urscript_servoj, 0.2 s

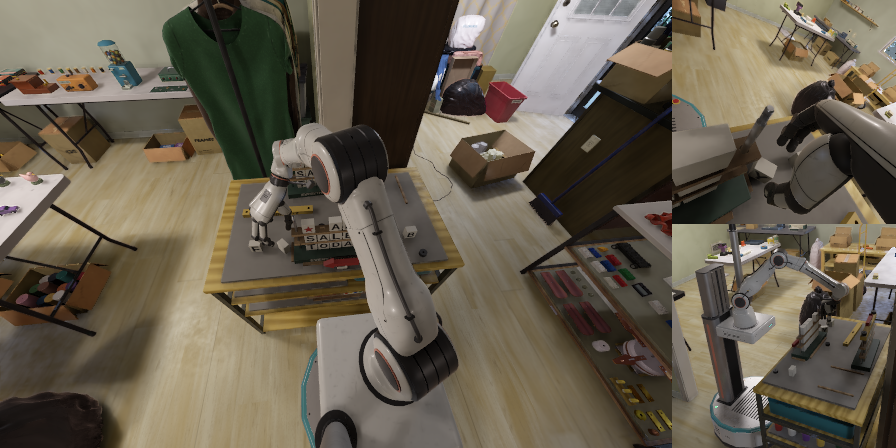R joints -23 40 86 8 90 -148, 506 309 114, -7 -6 -100, -65 76 0, 65, tips 21 23 176, 34 109 178, 9 110 178, -14 57 93, -30 56 85. Torso joints 540. Base. Head -6 53. Camera 16 150 798, 60 -7 -80, -11 -99 0
servoj([-0.3943, 0.6908, 1.4964, 0.1425, 1.5706, -2.5868])
rq_move(133)
set_thumb([0.021, 0.023, 0.176])
set_index([0.034, 0.109, 0.178])
set_middle([0.009, 0.110, 0.178])
set_ring([-0.014, 0.057, 0.093])
set_little([-0.030, 0.056, 0.085])
set_torso([0.540])
set_base([0.000, 0.000, 0.0000])
set_head([-0.1074, 0.9244])

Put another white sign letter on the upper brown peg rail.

servoj([-0.3972, 0.6951, 1.5085, 0.1536, 1.5430, -2.5848])
rq_move(137)
set_thumb([0.021, 0.026, 0.176])
set_index([0.034, 0.108, 0.178])
set_middle([0.009, 0.109, 0.178])
set_ring([-0.014, 0.058, 0.093])
set_base([0.000, 0.000, -0.0001])
